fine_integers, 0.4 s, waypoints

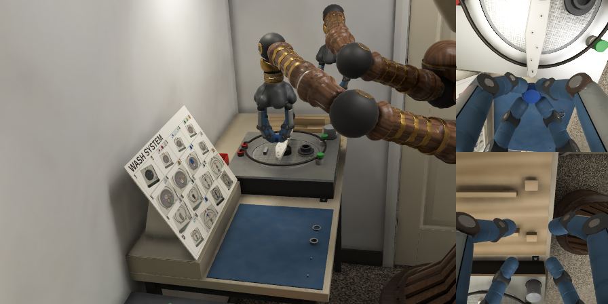R 463 -400 1048, 1 1 -100, -64 77 0, 68, tips 0 -44 178, 44 0 178, 0 44 179, -44 0 179. L 648 98 1062, 0 1 -100, -68 -73 -1, 22, tips 0 20 178, 21 0 178, 0 -21 178, -21 0 178. Camera 507 1494 1679, 19 -88 -43, -98 -17 -10
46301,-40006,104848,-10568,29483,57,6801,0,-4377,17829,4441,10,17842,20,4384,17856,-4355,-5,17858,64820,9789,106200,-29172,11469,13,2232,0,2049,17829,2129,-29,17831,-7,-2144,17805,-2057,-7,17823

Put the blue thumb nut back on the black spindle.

46218,-40164,104866,-10589,29533,-17,6754,0,-4360,17825,4425,19,17835,-24,4332,17840,-4373,-1,17866,63894,-942,105301,-30808,6101,-64,783,0,884,17229,393,64,16891,67,-451,16909,-279,-67,16834
